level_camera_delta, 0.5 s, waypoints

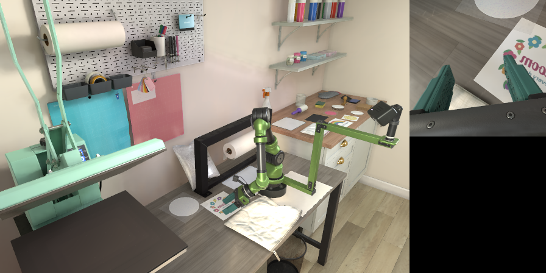R 82 887 1135, -76 65 5, 6 0 100, 70. Camera 1721, -1 41 91, 100 2 0

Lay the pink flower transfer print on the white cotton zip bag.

R488502500499499500476
